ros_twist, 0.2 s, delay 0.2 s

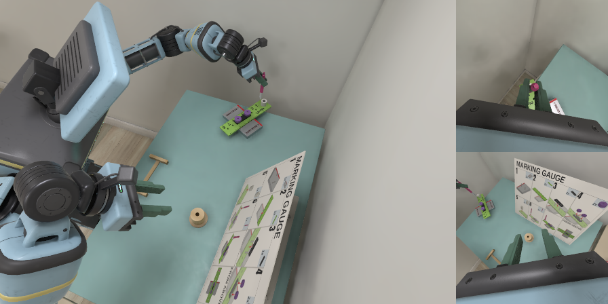R 487 -240 346, 56 32 -76, 49 -87 0, 40. L 697 353 147, 61 10 -79, 18 -98 1, 12. Base. Camera 647 -447 862, -6 55 -84, 99 11 0

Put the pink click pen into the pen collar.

right_twist: {linear: {x: 0.000, y: 0.000, z: 0.000}, angular: {x: 0.00, y: 0.00, z: 0.00}}
right_gripper: {position: 0.040}
left_twist: {linear: {x: 0.011, y: -0.001, z: -0.063}, angular: {x: -0.01, y: 0.01, z: 0.01}}
left_gripper: {position: 0.008}
cmd_vel: {linear: {x: 0.000, y: 0.000}, angular: {z: 0.00}}
